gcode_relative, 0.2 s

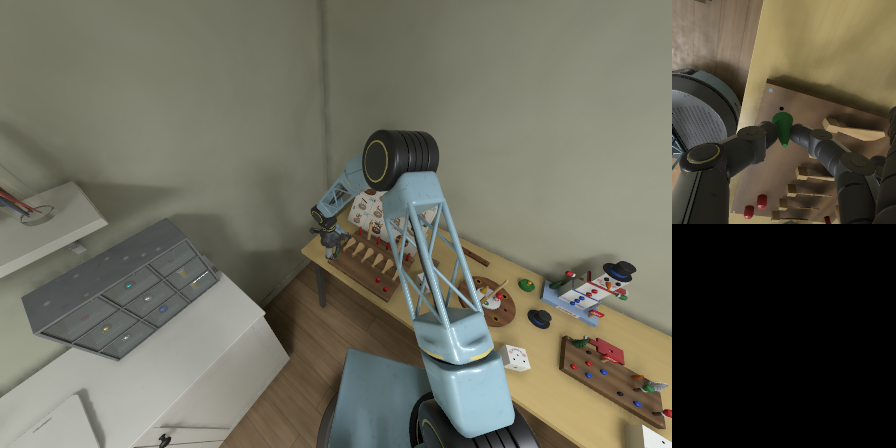R 623 383 880, 3 -16 -99, 99 -14 5, 10, tips 0 -18 175, 30 111 168, 0 15 178, -30 109 168. Base. Camera 16 223 1760, 66 17 -73, 25 -97 0

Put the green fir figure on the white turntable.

G91 G1 X0.4 Y0.0 Z0.3 A0.0 B0.0 C0.0 S0.0
M100 (index) 0.0 -4.3 3.1
M100 (ring) 0.0 -4.9 3.3
